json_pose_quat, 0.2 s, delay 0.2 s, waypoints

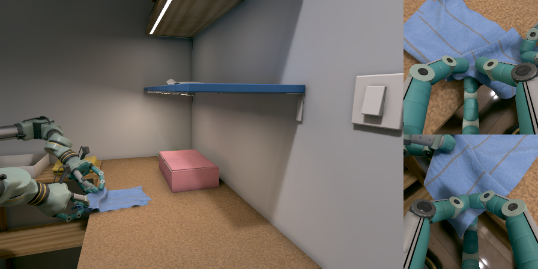R 558 -50 18, 58 58 -58, 41 -82 -41, 0, tips 0 -7 144, 7 1 143, -8 5 145. L 594 36 38, 58 -58 -57, -41 -82 41, 10, tips 0 15 145, 10 -5 145, -11 -6 145. Base. Camera 685 -880 385, 30 94 -17, 95 -31 1
{"right": {"position": [0.558, -0.050, 0.018], "rotation": [0.280, -0.880, -0.115, -0.365], "gripper": 0.000, "thumb": [0.000, -0.007, 0.144], "index": [0.007, 0.001, 0.143], "middle": [-0.008, 0.005, 0.145]}, "left": {"position": [0.594, 0.036, 0.038], "rotation": [0.282, 0.879, -0.114, 0.368], "gripper": 0.010, "thumb": [0.000, 0.015, 0.145], "index": [0.010, -0.005, 0.145], "middle": [-0.011, -0.006, 0.145]}, "base": [0.000, 0.000, 0.000]}

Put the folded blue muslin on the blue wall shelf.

{"right": {"rotation": [0.283, -0.880, -0.111, -0.365], "gripper": 0.014, "thumb": [0.000, 0.009, 0.133], "index": [-0.016, -0.009, 0.126], "middle": [0.016, -0.010, 0.125]}, "left": {"position": [0.596, 0.037, 0.042], "gripper": 0.031, "thumb": [0.000, 0.024, 0.147], "index": [0.020, -0.012, 0.147], "middle": [-0.021, -0.012, 0.147]}}
